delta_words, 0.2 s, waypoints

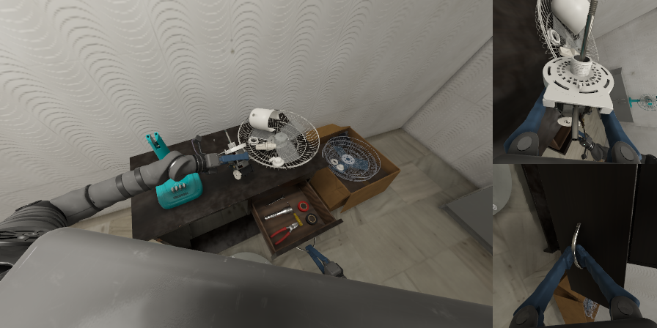R 306 887 127, -33 56 76, -22 -83 51, 0. L -32 544 416, 76 45 46, 62 -72 -32, 75. Camera 941, 0 81 58, 100 0 0

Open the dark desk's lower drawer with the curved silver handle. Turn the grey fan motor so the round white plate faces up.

R right 1 down 2 near 2 tipaway 0 close 1 L left 9 up 8 away 8 tipaway 22 cw 1 tipleft 8 close 9
